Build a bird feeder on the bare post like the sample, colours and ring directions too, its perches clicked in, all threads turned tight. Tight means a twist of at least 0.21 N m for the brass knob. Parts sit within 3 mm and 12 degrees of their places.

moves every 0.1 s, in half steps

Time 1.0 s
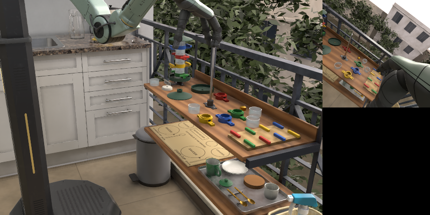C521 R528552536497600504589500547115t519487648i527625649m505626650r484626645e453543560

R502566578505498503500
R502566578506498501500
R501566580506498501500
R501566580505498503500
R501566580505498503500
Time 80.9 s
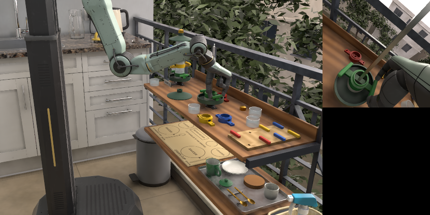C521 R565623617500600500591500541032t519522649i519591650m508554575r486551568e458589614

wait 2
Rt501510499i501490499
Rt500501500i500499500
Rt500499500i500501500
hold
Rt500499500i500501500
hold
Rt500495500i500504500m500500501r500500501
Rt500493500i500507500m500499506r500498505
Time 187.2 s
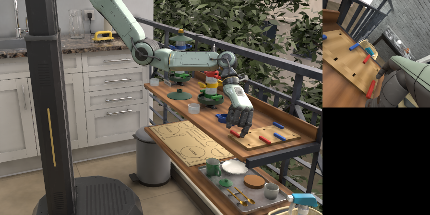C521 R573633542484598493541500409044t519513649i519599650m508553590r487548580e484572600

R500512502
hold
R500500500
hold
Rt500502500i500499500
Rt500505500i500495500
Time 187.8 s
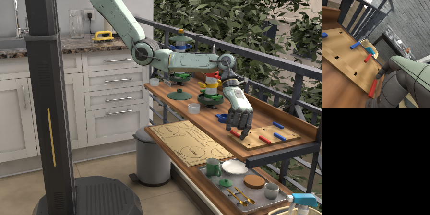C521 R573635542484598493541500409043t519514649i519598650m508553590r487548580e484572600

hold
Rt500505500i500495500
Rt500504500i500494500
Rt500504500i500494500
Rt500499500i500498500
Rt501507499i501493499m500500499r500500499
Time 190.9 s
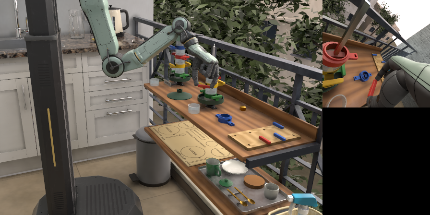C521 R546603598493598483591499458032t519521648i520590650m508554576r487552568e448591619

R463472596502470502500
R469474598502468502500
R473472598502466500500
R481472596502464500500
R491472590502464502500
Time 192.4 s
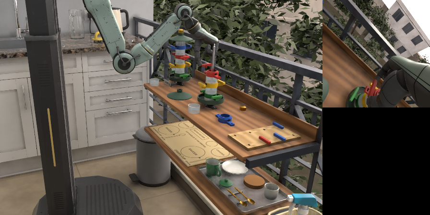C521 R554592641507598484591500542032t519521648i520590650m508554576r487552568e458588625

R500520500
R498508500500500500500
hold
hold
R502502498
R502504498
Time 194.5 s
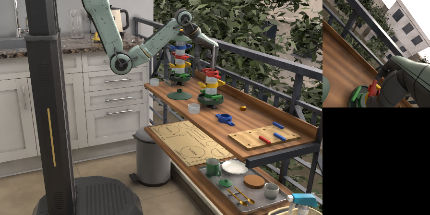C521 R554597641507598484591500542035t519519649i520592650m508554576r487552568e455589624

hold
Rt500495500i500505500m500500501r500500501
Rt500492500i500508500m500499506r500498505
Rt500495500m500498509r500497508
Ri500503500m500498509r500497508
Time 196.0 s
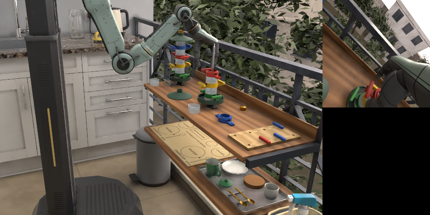C521 R554593641507598484591500542044t519513649i519600650m508553589r487549579e457588624

hold
Rt500504500i500498500
Rt500507500i500494500
Rt500510500i500491500
Rt500511500i500490500
Rt500510500i500489500
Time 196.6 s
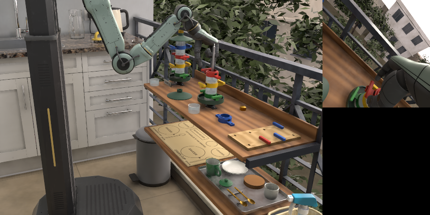C521 R554593641507598484591500542028t519524649i519589650m508553589r487549579e457588624

Rt500510500i500493500
Rt500502500i500493500
Rt501503500i501495500
Rt501504499i501493499
Rt502519495i503481494m500500498r500500498
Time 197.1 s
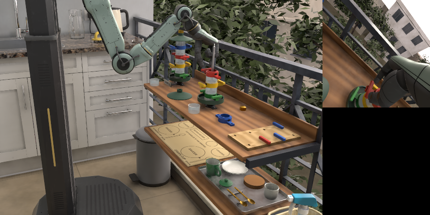C521 R554593641507598484591500542014t520533648i521578650m508553589r487549579e457588624

Rt500501500i500500499m500500501r500500501
Ri499505501
hold
hold
R498510500
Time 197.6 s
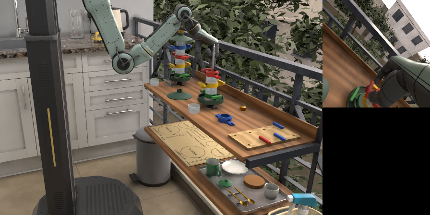C521 R554593641507598484591500542014t520533649i520579650m508553590r487549580e457588624

R498520500
R500524500
R500524500
R498530500t500501500
R500536498i499502501
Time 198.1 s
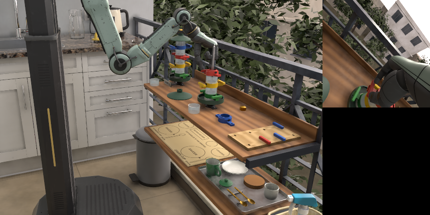C521 R554596641509598485591498542014t519532648i521578649m508553590r487549580e454589624

R500536498i500502501
hold
hold
Rt502500501i500504501
Ri499504501
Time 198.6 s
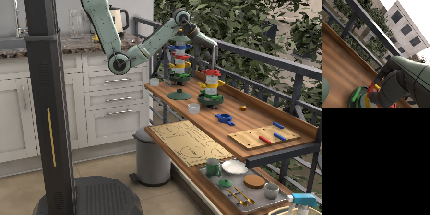C521 R554596641509598485591498542013t518533648i521578649m508553590r487549580e454589624

hold
R501530496t503498501i499507502
R503516497t503493500i499512501
R503500497t503488500i498517501
R502484498t503482500i498522500
R504470501t501483500i499523499
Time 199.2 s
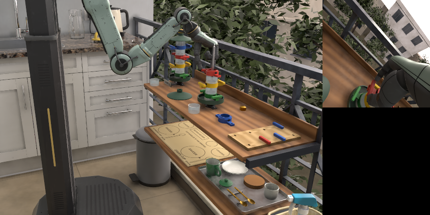C521 R554595641507599484591500542032t521522649i519593650m508553590r487549580e456589624

R513466507500506500500t498489500i500510499
R524470513500514500500t498496500i501501500
R542480515500522500500i500495501
R555490512500526500500
R562498499500532500500i500498500
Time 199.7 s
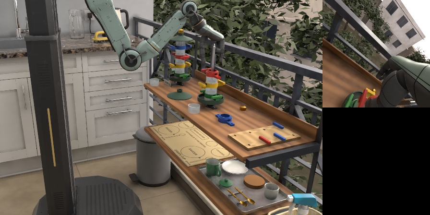C521 R562588644504599484596500527045t520513649i519600650m508553590r487549580e466584628

R565500483502536500500
R563504464504536499500
R558510447504536499500
R554514430507538497500
R549516414507536497500
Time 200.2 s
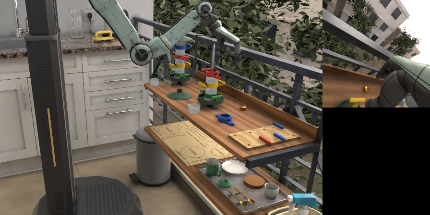C521 R579590633498599487600501493044t520513649i519599650m508553590r487549580e478578628

R541518404507534497500
R532518398507532495500
R526520397507530495500
R520522396507528495500
R516524395507526495500
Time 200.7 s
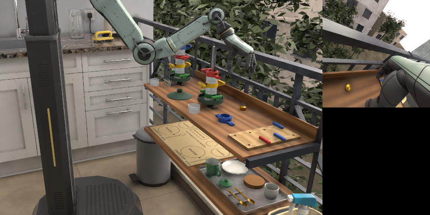C521 R588595606498600495593500464044t520513649i519599650m508553590r487549580e482576618

R514526397507526495500
R512528396507526495500
R508530397505526495500
R505532399505526495500
R505534399506526493500
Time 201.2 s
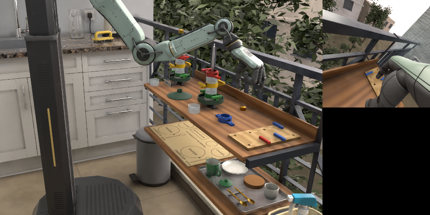C521 R591603578501600503581501442044t520513649i519599650m508553590r487549580e484573608

R505536399506528493500
R505540401506530493500
R505542403504530493500
R504544405504530493500
R504542405504530493500
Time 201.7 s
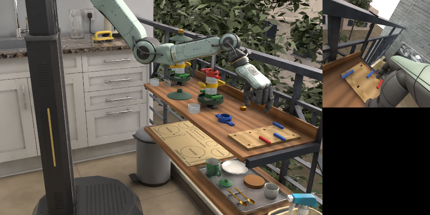C521 R594614551508599507562501422044t520513649i519599650m508553590r487549580e487569598

R503540409502530492500
R503534419502526492500
R504528433501522494500
R503518449501516496500
R501510465499510496500
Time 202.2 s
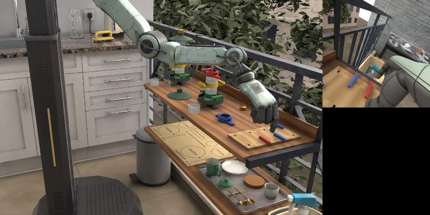C521 R595623531514599508544501410044t520513649i519599650m508553590r487549580e492561589

R500506482
hold
hold
hold
R503516503
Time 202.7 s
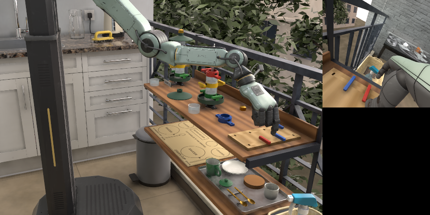C521 R595623529516598507542500409044t520513649i519599650m508553590r487549580e492561588

R507532504
R507540504
R507538504
R502532502
R500522500500500500500
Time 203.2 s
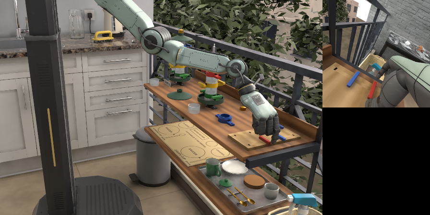C521 R597633530516598507542500409044t520513649i519599650m508553590r487549580e495557587

R500512500
hold
hold
hold
Rt500503500i500496500
Rt500505500i500495500
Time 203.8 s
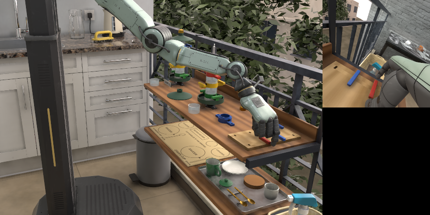C521 R597634530516598507542500409043t520513649i519599650m508553590r487549580e496556587

Ri500495500
Rt500504500i500495500
Rt500504500i500495500
Rt500504500i500495500
Rt500499500i500499500
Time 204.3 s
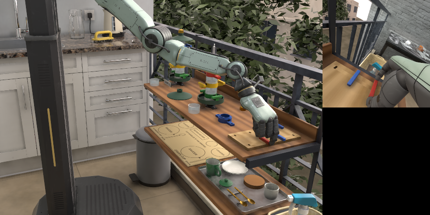C521 R597634530516598507542500409035t520518649i519591650m508553590r487549580e496556587

Rt500506499i501493499m500500498r500500498
Rt501514498i502486498m500499496r500500496
Rt501520497i502481497
Ri502482497m500500496r500500496
Rt501521497i502481497m500500496r500500497
Ri503481496m500500496r500500497
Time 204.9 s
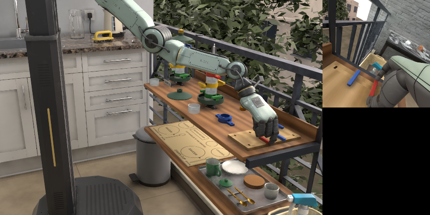C521 R597634530516599507542500409032t519520649i519589650m508552583r487549574e496556587

Rm500500496r500500497
hold
R500494500m500500496r500501497
R500484500
R500474502m500501497r500501497
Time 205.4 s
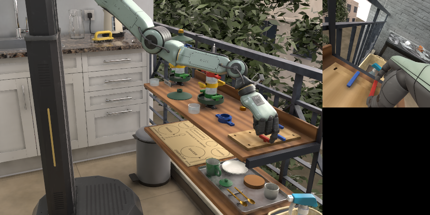C521 R597632530516599507542500409032t519520649i520589650m508552578r487550570e496557587

R496468507500496500500
R494462517500490500500t502521496m500501498r500501498
R489462532500482500500
R484460548500476500500
R477460560502470500500
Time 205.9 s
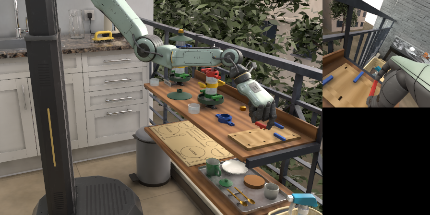C521 R594622538515598509555499417032t520520649i520589650m508553576r487551568e488566591

R475460568502464500500
R476464573500462500500
R476468575500462500500
R476470575502460502500
R474470572502460502500
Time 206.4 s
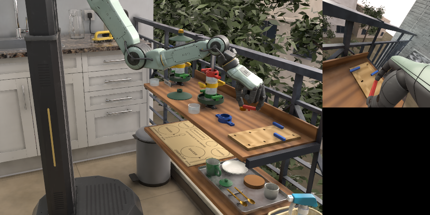C521 R586612558510599513581499441032t520520649i520589650m508553576r487551568e477576598

R477468571502462500500
R476468573504462501500
R476470573503462503500
R476468573502462500500
R476468573502462500500
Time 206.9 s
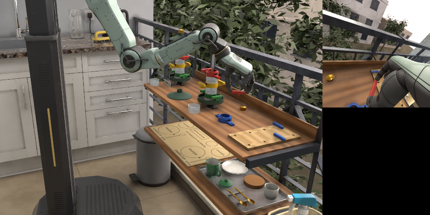C521 R579603578505599516596499473032t520520649i520589650m508553576r487551568e472580601

R476468573502462502500
R476466573502462502500
R476468573502460500500
R476468573502460500500
R476470573502462502500
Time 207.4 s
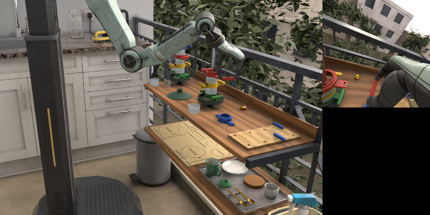C521 R572594598499599516600499510032t520520649i520589650m508553576r487551568e472581604

R476472575502462502500
R479476569502464502500
R481482561502468502500
R485492552502474500500
R490504539502480500500
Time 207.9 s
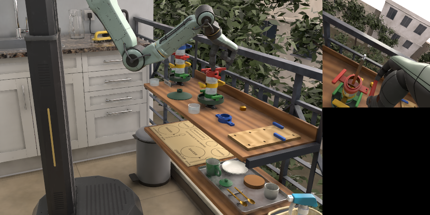C521 R566590615494599515592500538032t520520649i520589650m508553576r487551568e473580608

R493514525502488502500
R496522511502494500500
R500522502502498500500
R500512500
hold
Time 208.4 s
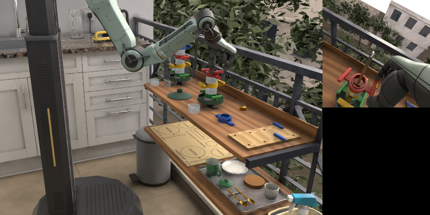C521 R565594617492598516591500542032t520520649i520589650m508553576r487551568e472581609

hold
R500504500
R502506500
R502506500
R500506500t503520496m500501500r499501499
R500506500
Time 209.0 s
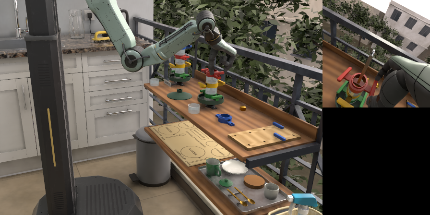C521 R565595617492598516591500542032t520520649i520589650m508554576r486551568e472581609

R500506500
R500506500
R500508500
hold
hold
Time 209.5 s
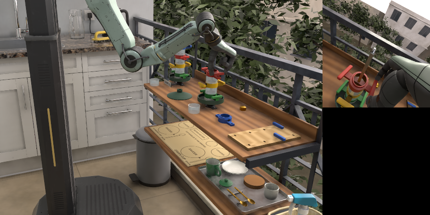C521 R565596617493598516591500542033t521520648i520589650m508554576r486552567e471582609

R498502500
R496498499
R498498498
R501498496
R504498499
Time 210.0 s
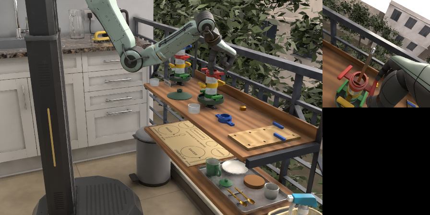C521 R565596616492598516591500542033t521520648i520589650m508554576r486552567e471582609

Rt500520497
R503500503
R501500504
R499500506
R497500505
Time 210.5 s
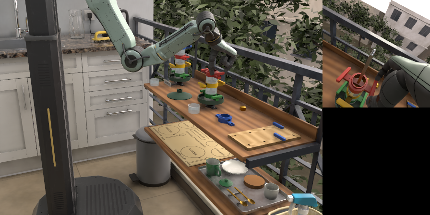C521 R566596617492598516591500542033t520520649i520589650m508554576r486552567e472581609

R496500501
R494500499
R497500497
R499500496
R500502498
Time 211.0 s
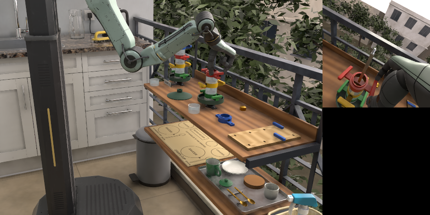C521 R565596617492598516591500542033t520520649i520589650m508554576r486552567e471582609

R504502501
R504502501
R502502500
R500504500
R498504500
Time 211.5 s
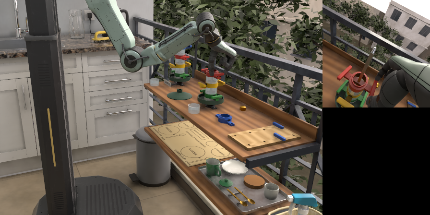C521 R565597617492598516591500542033t520520649i520589650m508554576r486552567e471582609

hold
R500502500
hold
hold
Rt501516498i501486498
Rt500505500i500495500
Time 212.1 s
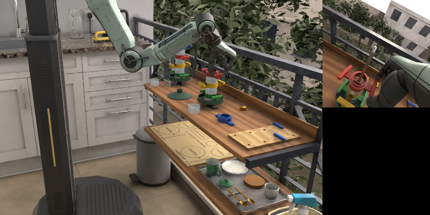C521 R565597617492598516591500542033t520520649i520589650m508554576r486552567e471582609

Rt500499500i500501500
hold
Rt500499500i501500500
Ri500501500
Rt500497500i500503500
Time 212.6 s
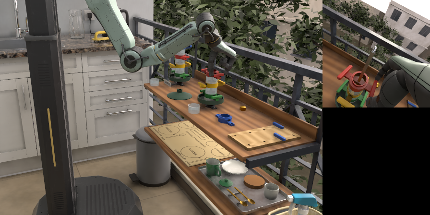C521 R565597617492598516591500542036t520518649i520591650m508554576r486552567e471582609

Rt500494500i500507500m500499504r500498504
Ri500507500m500498508r501497507
Rt500497500m500498509r501498509
Rm500499508r500499507
Rm500500506r500499505
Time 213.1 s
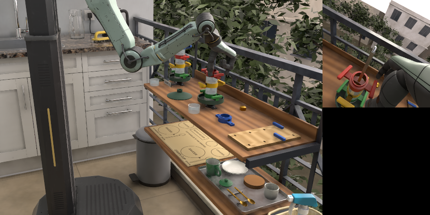C521 R565597617492598516591500542044t520512649i520599650m508552585r487549576e471582609

R500498500t500501500r500500503
R500490500r500500502
R498482500
R498480500
R498484498
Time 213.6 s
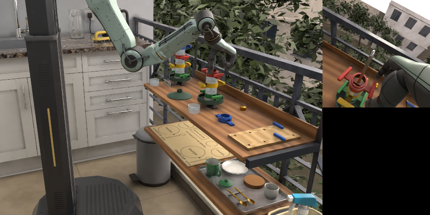C521 R565594617493598516591500542044t520513649i520599650m508552589r486549579e472581609

R500490498
hold
hold
hold
Rt500502500i500498500
Rt500505500i500495500
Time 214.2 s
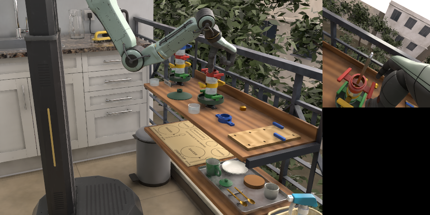C521 R565593617492598516591500542042t520514649i520598650m508552589r486549579e473581608

Rt500508500i500492500
Rt500510500i500490500
Rt500511500i500489500
Rt500510500i501489500
Rt500509500i500495500
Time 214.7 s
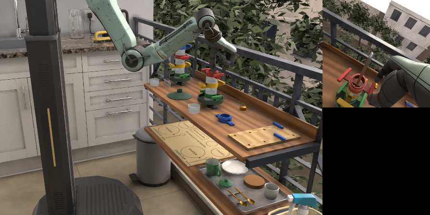C521 R565593617492598516591500542020t520528649i520583650m508552589r486549579e472581608

Rt500503500i500495500
Rt500499500i500499500
Rt501510497i502487497m500500499r500500499
Rt500502500i500499500m499500501r500500501
Rt500507499i500494499m499500500r500500499
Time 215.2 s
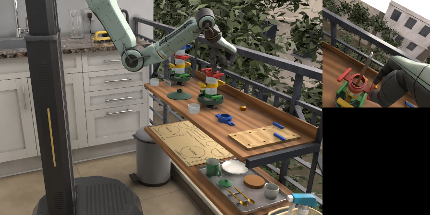C521 R565593617492598516591500542010t520535648i521576649m508552589r486548579e472581608

Rt499497501i499505501m500500501r500500501
hold
hold
R498510500
R498520500
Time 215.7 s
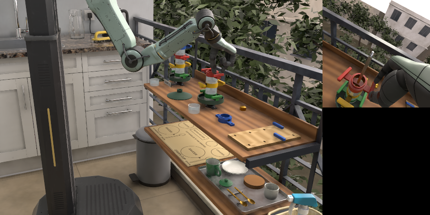C521 R565594616492598516591500542013t519533649i520579650m508552590r486549580e472581608

R500524500
R502524500
R500532502
R498538502i499502501
hold
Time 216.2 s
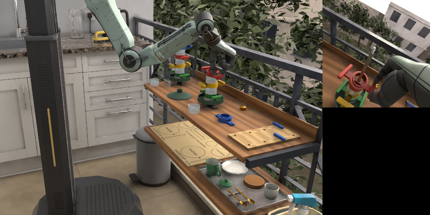C521 R565596616494599516591499542013t520533648i521578649m508552590r486549580e471582609

R500536502
Ri499503501
Rt500499501
Ri499504502
Ri499505502
Rt499499501
Ri499506501
Rt499498500i499507501
Ri498507501
Ri498507501
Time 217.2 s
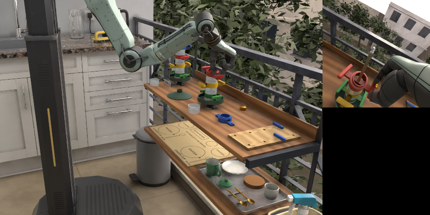C521 R565596616494598516591499542012t520533648i521577650m508552590r486549580e471582608

Ri498508501
Rt498498501
hold
Rt498497501i498509502
R499536504
hold
Ri498509502
Rt499496501i498510502
hold
Rt498495501
hold
Ri497511501
Rt498494501
Rt498493501i497512501
R499522504t498489501i497516501
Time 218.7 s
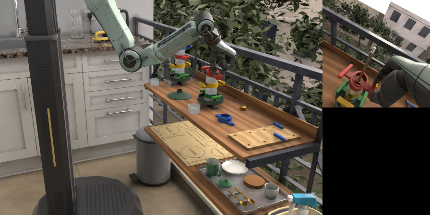C521 R565596616493598516591499542013t519534648i520580650m508552590r486549580e471582609

R499506504t498483501i496521501
R502490502t499479501i497523500
R502472500i498520499
R498464491502502500500t501494499i501504499
R494474480504504501500t501498499i502497500
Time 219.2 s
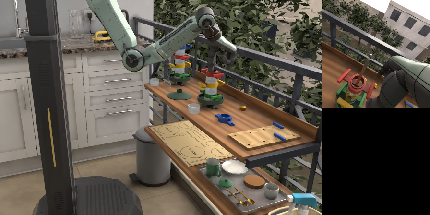C521 R565590615492598517591500541046t518513649i518604650m508552590r486549580e473581608

R491494467508506502500i502494500
R487514456511510504500t501500500
R476538448515514507500
R464556449519514508500
R454570459521516507500
